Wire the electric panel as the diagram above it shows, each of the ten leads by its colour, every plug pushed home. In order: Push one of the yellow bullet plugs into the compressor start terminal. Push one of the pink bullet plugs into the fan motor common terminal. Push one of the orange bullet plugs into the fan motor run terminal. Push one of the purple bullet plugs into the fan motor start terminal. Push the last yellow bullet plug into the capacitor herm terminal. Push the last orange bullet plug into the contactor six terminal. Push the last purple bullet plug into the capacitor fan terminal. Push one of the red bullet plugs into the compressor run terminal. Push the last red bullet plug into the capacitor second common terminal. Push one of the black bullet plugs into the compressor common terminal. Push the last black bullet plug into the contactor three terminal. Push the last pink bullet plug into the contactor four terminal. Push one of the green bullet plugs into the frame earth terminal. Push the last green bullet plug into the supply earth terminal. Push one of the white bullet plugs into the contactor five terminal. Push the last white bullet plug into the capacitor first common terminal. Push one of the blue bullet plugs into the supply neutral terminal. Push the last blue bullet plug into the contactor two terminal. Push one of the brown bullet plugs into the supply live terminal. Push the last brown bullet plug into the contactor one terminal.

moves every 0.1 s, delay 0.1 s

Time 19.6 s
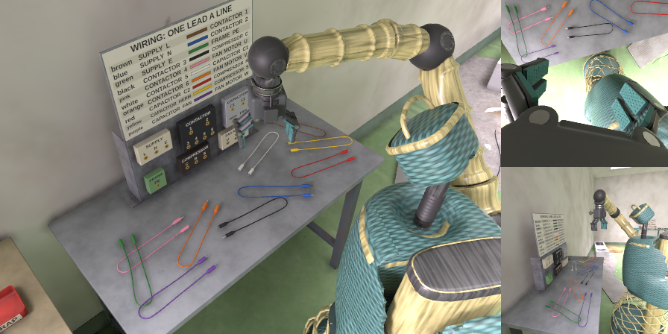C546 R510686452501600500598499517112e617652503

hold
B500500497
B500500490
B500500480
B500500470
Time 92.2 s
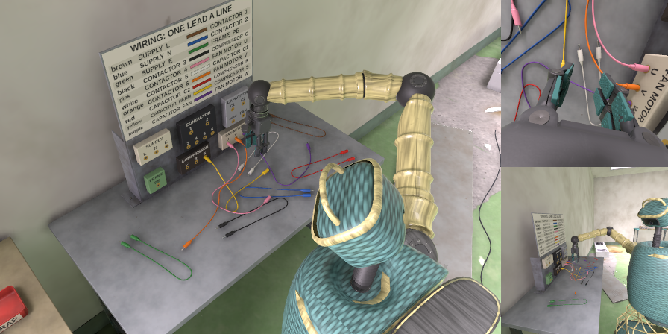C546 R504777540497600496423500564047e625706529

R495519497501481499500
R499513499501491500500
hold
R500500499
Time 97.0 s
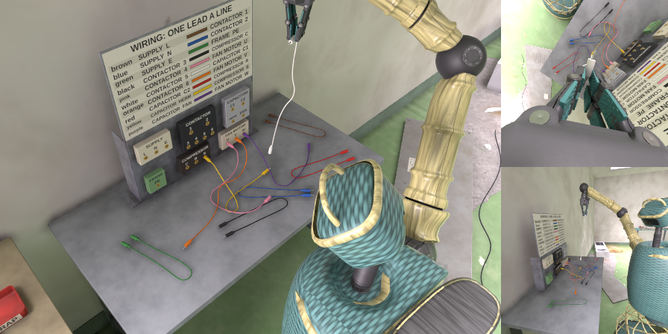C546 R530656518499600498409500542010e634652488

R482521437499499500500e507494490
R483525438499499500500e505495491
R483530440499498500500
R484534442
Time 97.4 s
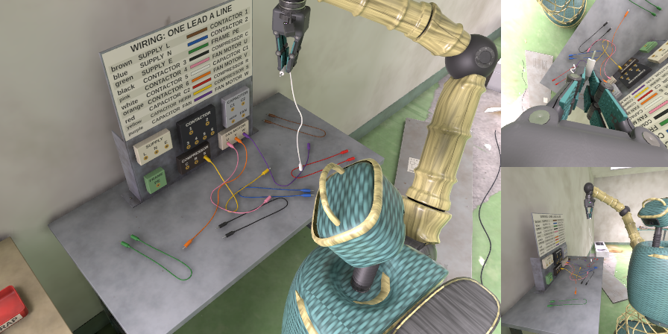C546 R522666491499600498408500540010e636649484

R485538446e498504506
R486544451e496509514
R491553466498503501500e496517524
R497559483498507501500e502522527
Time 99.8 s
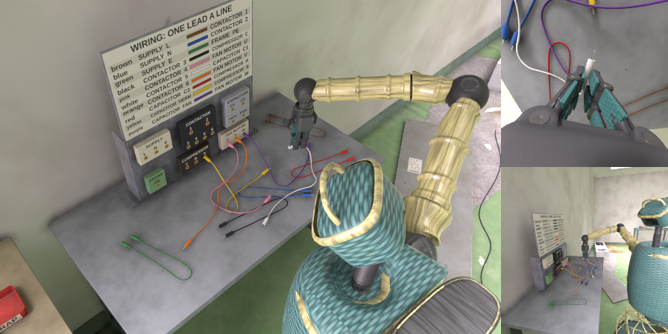C546 R547783553497600498475501597010e659700514

R503531508e497508505
R500524502501500500513e497507505
R499515500
R499506500
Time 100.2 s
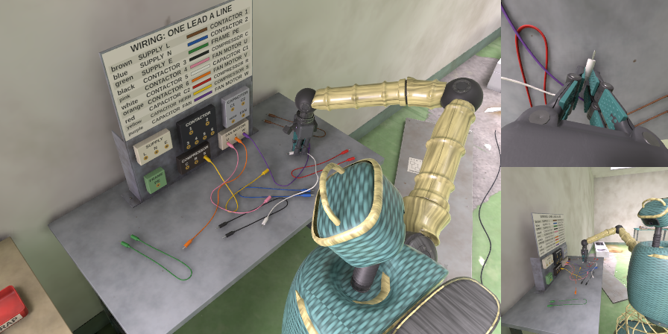C546 R548795556497600499478500598014e658703517

hold
hold
hold
hold
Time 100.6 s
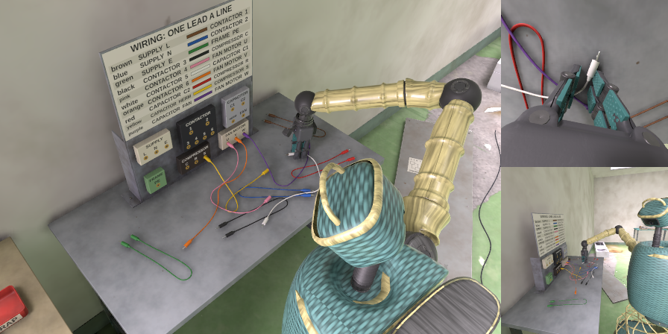C546 R548796556497600499478500598023e658703517

hold
R499486499
R498472498500503500525
R492465494500515500500
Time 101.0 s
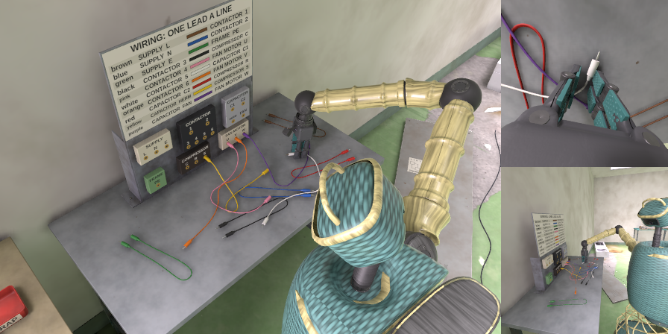C546 R547791556496600499480500598025e658701515

R486468488500528500500e491480494
R481476484500537499500e485477495
R479485482500543500500e480474496
R478491481500545500500e477471495
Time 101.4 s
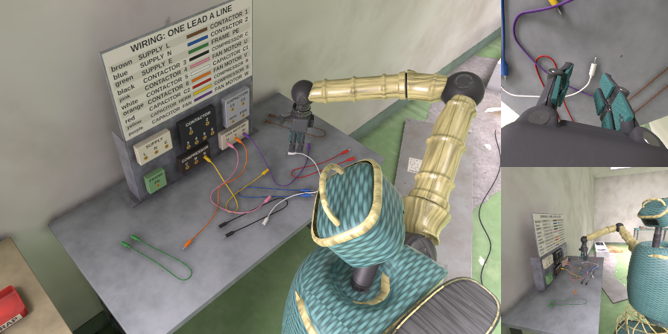C546 R541781551497600501523500597048e653690513

R477496481499545500500e473471495
R477498481499546500500e470471494
R476498480499547500500e468470492
R476498479500547500500e465470491
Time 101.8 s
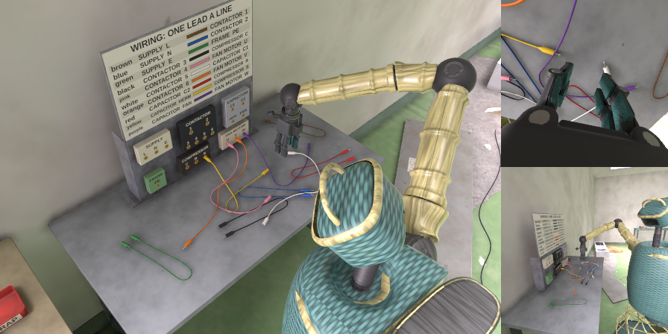C546 R530779542499600503585500553048e639677510

R476499480500547500500e463469489
R476499480500547500500e461469486
R477499480499548500500e460470484
R477499480500547501500e460471482
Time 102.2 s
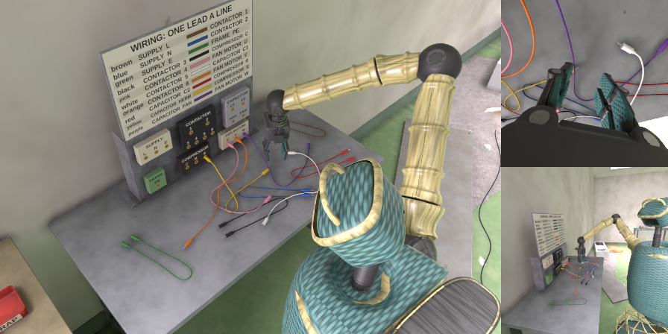C546 R521779535501600504600499493048e622664505

R477500481500545501500e459473481
R482506485499536500500e464482485
R488513490499524500500e472491492
R495512495500512500500e485497498
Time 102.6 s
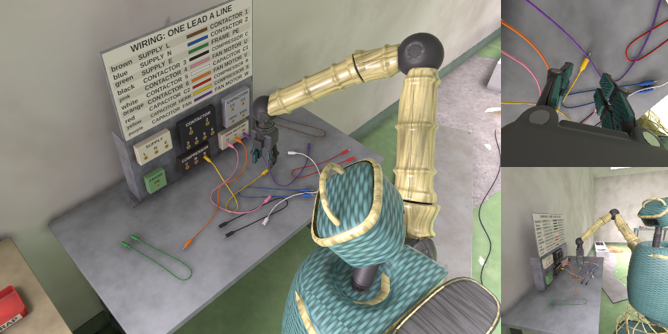C546 R512780528503600502578499438048e606655499

hold
R500500500500501501500
R500500500
hold
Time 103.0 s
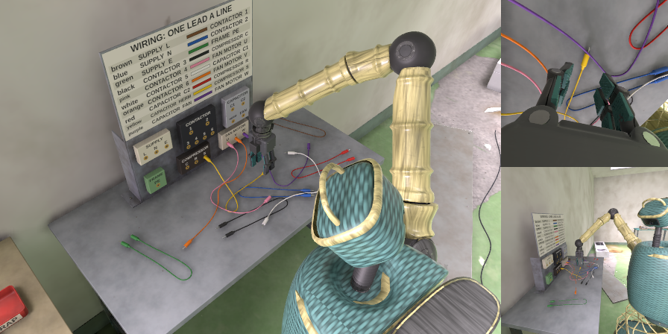C546 R512783527502600502574500432048e605655499

R500501500500500500475
R499507500
R499516501500501500500
R499522502500502500500
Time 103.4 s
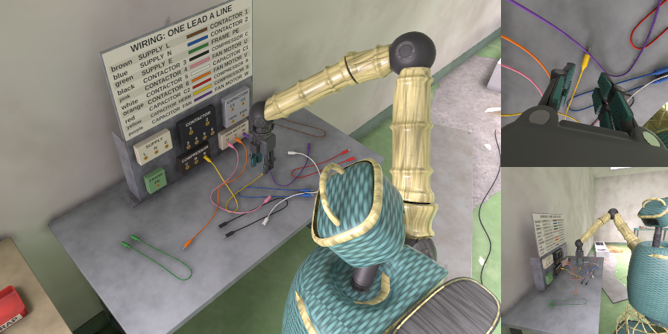C546 R511785527502600502574500432023e603656500

R498524502500502500500e487508508
R499521500e489508508
R499516500e492506505
R500509499e495504503
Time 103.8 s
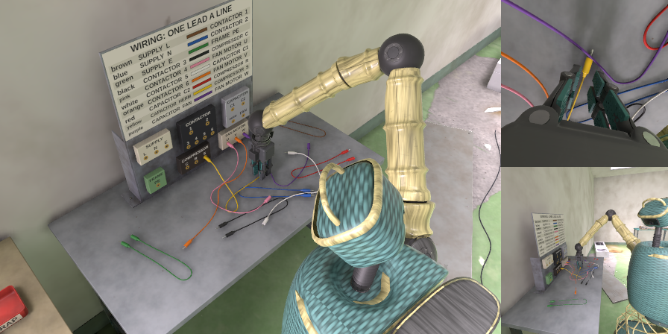C546 R511795528503600502572500431023e598659503

R499506499e496502502
Re498501501
hold
hold
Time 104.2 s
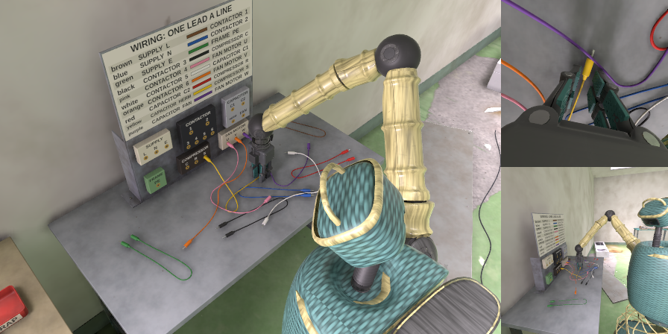C546 R511796528502600502572500431023e598660503

hold
R499503500500500500490
R499503500500500500490
R500502500501500499482
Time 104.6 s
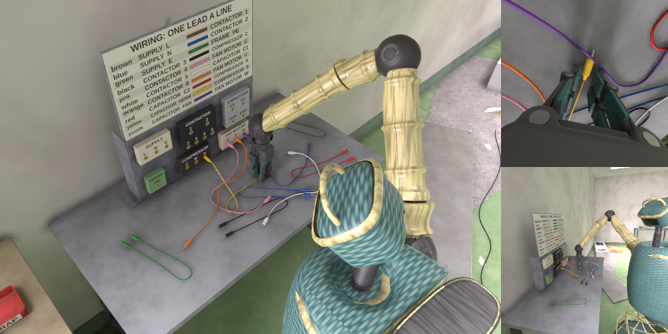C546 R511796528502600502572500431013e598660503

R500502500
R501502500
R501502500500500500500
R501498500
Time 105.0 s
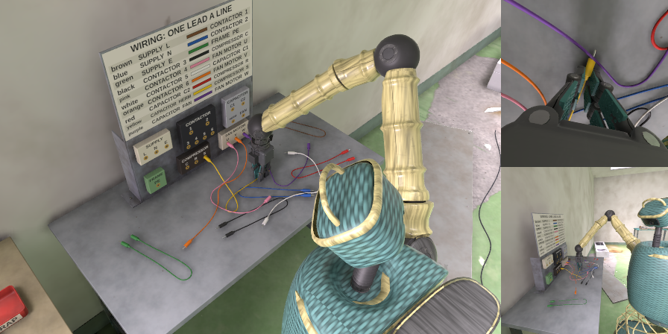C546 R511796528502600502572500431010e597660503

R500487500
R500472500e514492493
R500457500500498500500e523490490
R500453502500490500500e526492492
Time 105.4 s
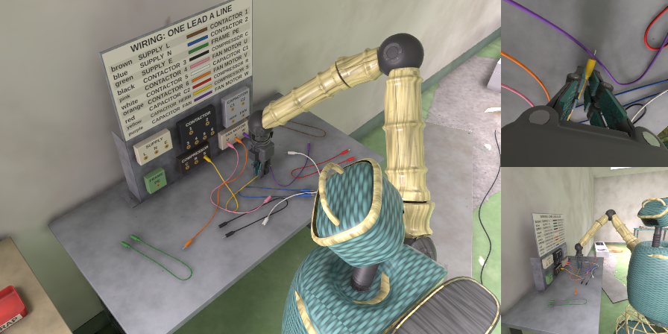C546 R511788528502600503572500431010e603656500

R497459505500475499500e526502501
R496468508500463499500e525512510
R497476510500458500500e523516514
R497478510500457500500e521517514
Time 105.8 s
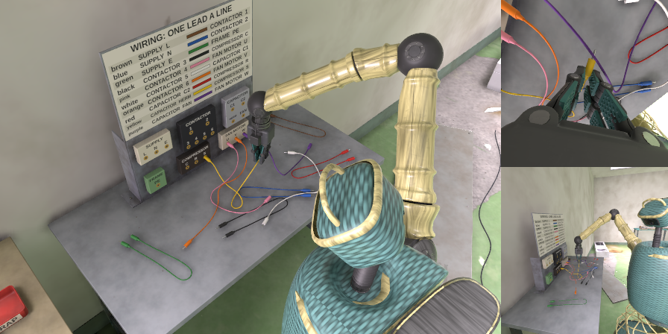C546 R510771531501600504596500473010e614660502

R498479509501458500500e519518514
R498479509501458500500e518518513
R498478509501458500500e516517512
R494481511500461500500e509517512
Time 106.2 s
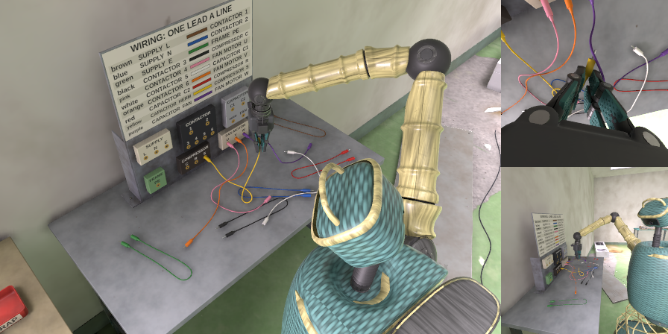C546 R509762534499600504596500528010e622667508

R486488518500467500500e496516513
R482496522500476500500e486513513
R481503521501487500500e482509510
R485505515
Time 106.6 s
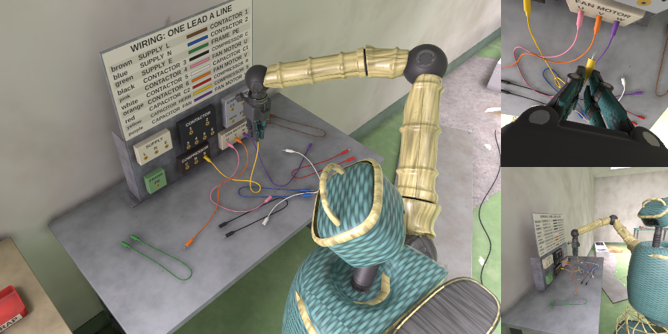C546 R504758542498600503575500566010e618673513

R492503507
hold
R500499499
hold
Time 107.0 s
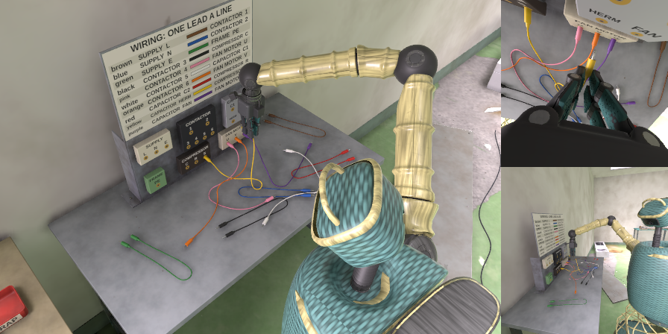C546 R501760545497600504574500567010e616673513

R499500499
hold
hold
R500500499
